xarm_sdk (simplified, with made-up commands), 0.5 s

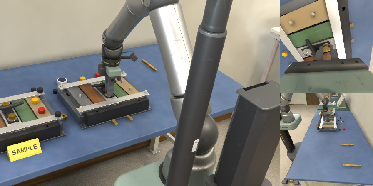R 525 -9 856, 0 0 -100, -98 22 0, 22. Base. Camera -492 622 1592, 68 -52 -52, -55 -83 11
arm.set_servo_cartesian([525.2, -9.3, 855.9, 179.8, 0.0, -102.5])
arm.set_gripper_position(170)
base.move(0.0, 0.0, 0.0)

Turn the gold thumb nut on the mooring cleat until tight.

arm.set_servo_cartesian([525.5, -10.8, 854.9, 179.8, -0.3, -161.5])
arm.set_gripper_position(74)
base.move(0.0, -0.2, 0.0)
